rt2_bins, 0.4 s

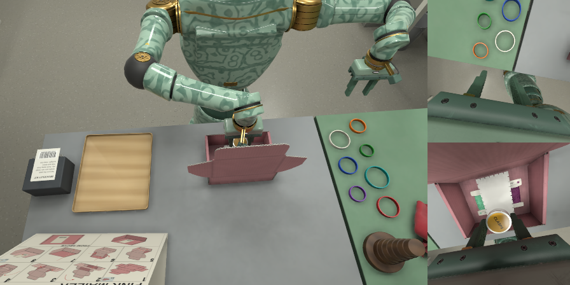R 494 -9 121, 0 1 -100, 2 -100 -1, 50. L 358 399 183, 13 1 -99, -1 -100 -1, 51. Base. Camera 883 -135 911, -44 4 -89, 7 100 2

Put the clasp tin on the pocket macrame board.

0 150 128 91 128 128 128 161 128 128 128 128 128 128 137 128 128 128
